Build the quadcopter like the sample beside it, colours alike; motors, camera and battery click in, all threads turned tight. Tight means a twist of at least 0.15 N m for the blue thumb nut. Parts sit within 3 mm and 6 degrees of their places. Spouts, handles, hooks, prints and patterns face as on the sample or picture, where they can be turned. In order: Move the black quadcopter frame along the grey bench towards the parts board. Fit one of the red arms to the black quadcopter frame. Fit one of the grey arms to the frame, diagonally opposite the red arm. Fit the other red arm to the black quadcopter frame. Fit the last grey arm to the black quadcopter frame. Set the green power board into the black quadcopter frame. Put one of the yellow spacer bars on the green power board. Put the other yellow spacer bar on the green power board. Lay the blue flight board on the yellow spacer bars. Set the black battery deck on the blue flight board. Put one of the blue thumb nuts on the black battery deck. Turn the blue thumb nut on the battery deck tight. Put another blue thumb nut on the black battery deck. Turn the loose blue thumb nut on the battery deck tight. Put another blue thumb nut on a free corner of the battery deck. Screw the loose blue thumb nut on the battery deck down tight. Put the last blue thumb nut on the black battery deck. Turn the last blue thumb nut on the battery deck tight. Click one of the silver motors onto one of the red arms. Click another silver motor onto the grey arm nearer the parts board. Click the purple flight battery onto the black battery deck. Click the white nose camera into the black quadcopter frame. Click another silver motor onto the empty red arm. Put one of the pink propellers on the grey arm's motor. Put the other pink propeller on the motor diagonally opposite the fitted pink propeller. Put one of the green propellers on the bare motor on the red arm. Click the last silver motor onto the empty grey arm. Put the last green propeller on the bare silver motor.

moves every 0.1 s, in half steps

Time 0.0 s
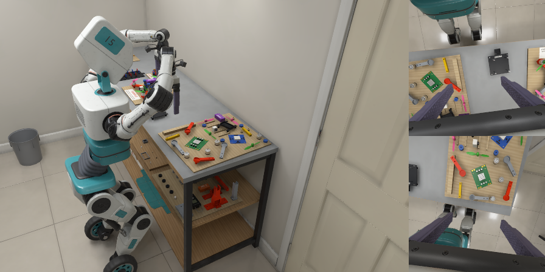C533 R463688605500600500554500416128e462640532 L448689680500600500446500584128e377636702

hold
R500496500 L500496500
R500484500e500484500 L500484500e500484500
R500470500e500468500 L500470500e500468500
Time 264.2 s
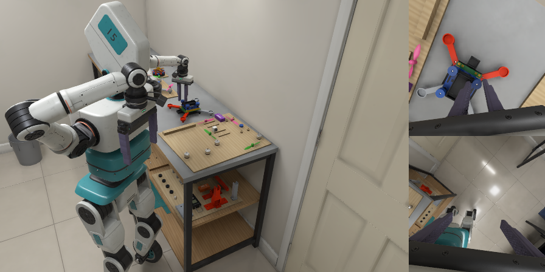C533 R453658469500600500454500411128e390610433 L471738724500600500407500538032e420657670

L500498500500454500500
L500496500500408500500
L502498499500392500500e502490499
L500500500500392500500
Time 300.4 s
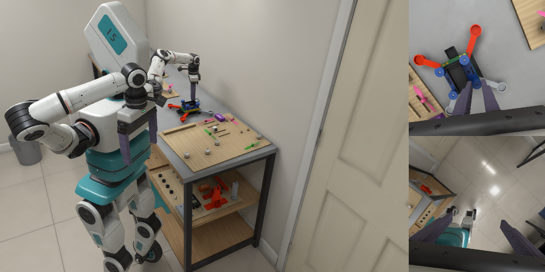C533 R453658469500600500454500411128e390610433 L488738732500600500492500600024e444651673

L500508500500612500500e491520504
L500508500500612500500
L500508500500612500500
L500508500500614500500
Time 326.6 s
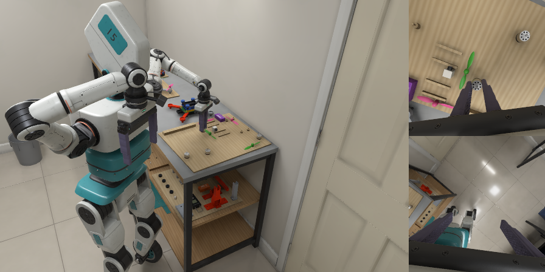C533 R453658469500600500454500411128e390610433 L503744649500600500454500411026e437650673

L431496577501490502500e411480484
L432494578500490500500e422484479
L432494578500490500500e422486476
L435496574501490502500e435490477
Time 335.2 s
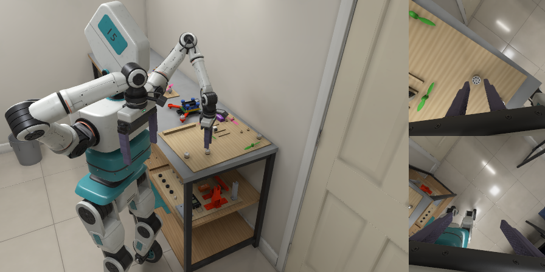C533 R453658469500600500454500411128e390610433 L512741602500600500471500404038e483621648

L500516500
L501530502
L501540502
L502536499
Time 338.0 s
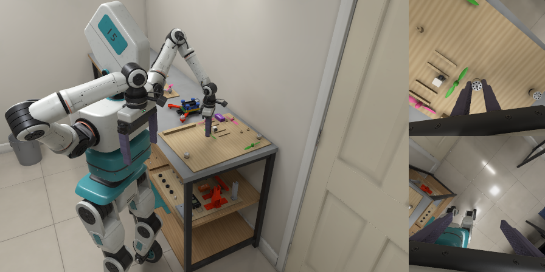C533 R453658469500600500454500411128e390610433 L512743633500600499478499402026e468618654

L501490614501494502500
L502492613503494501500
L501494611502494499500
L500496612502494499500
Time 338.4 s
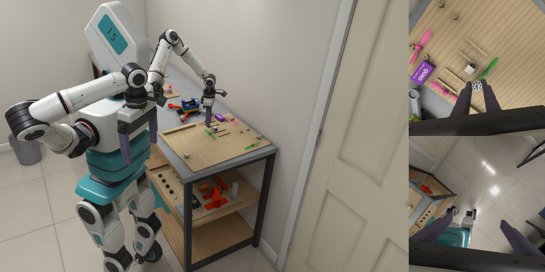C533 R453658469500600500454500411128e390610433 L512741660501600499484499401026e459620659

L501500611503492501500
L501502611501492502500
L501502611501494502500
L501502611502494499500
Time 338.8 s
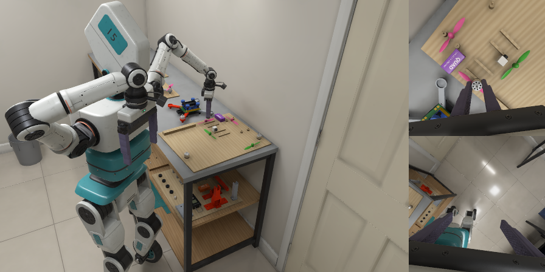C533 R453658469500600500454500411128e390610433 L513741684500600499489499401026e457627664

L502502608502494499500
L501502597502494499500
L501502582503494501500
L502500562503496501500
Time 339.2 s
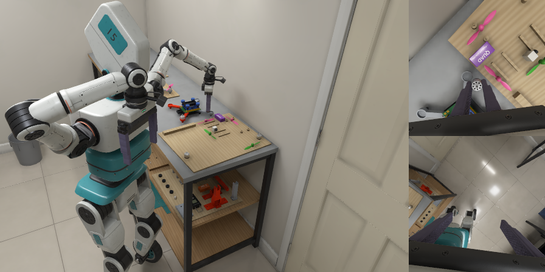C533 R453658469500600500454500411128e390610433 L513742704500600499493499400026e459636667

L502500542
L500500524502498499500
L499500513
hold
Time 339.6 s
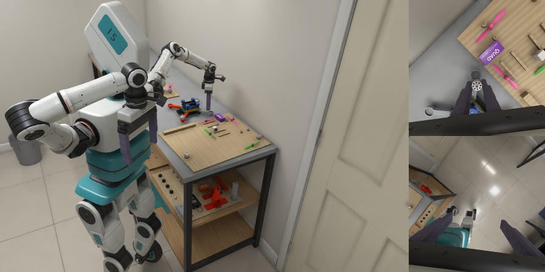C533 R453658469500600500454500411128e390610433 L513742709501600500494500400026e460639668

L501500502
hold
hold
L509502499
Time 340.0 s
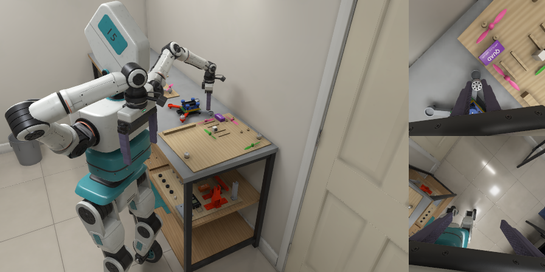C533 R453658469500600500454500411128e390610433 L513742709501600500494500400026e461639668

L520506498
L523510499
L519512499
L510512500
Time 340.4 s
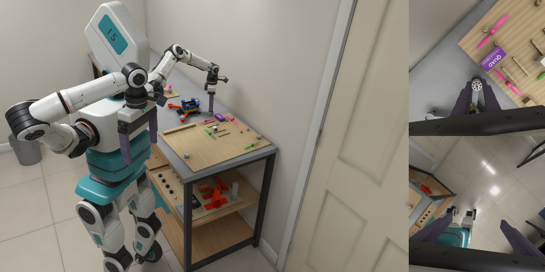C533 R453658469500600500454500411128e390610433 L517743709500600500494500400026e464642668

L504514499
L500514500
L500516500
L500516500
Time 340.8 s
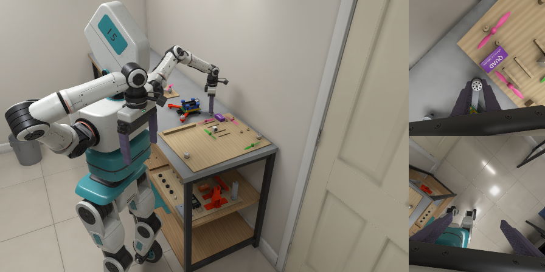C533 R453658469500600500454500411128e390610433 L517747709501600500494500400026e465644668

L500518500
L500520500
L500528500
L502532499
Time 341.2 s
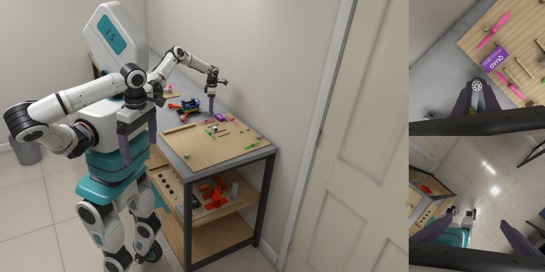C533 R453658468500600500454500411128e390609433 L517748709501600500495500400026e465645668

L502534499499500503500
hold
hold
L502526499
L502518499
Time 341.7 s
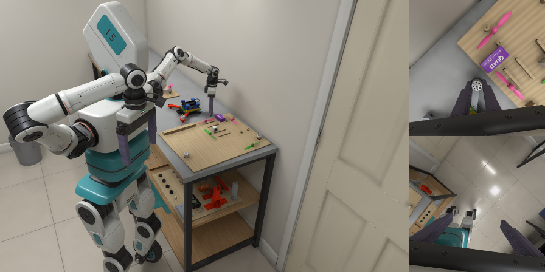C533 R453658468500600500454500411128e390610433 L517748709501600500495500400026e466645668

L502510499
L502502499
L500498500
L500494500
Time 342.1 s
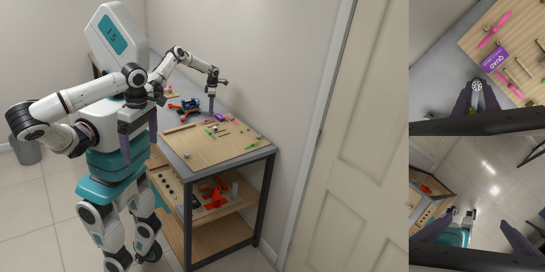C533 R453658469500600500454500411128e390610433 L517748709500600500495500400026e465644668

hold
hold
hold
hold
L500500500
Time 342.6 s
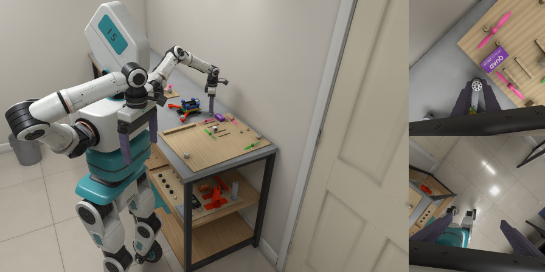C533 R453658469500600500454500411128e390610433 L518747709500600500495500400026e465644668

L500502500
hold
hold
hold
L499492498
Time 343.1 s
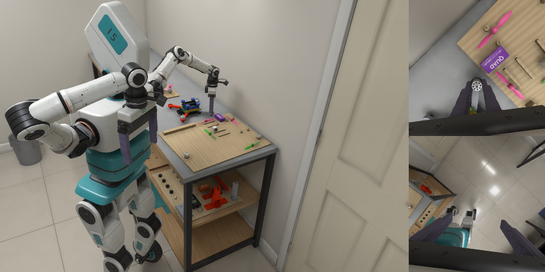C533 R453658469500600500454500411128e390610433 L518748709500600500495500400026e466644668

L499484498
L490476500
L483474500
L480478502
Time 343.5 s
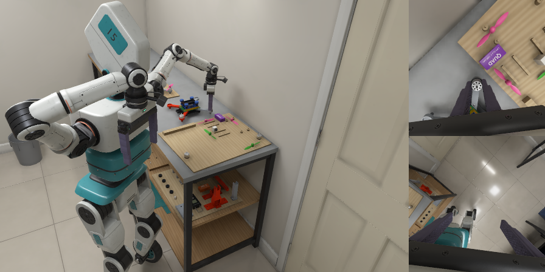C533 R453658469500600500454500411128e390610433 L515743709501600500495500400026e463641668

L483484500
L487490499
L493494500
hold
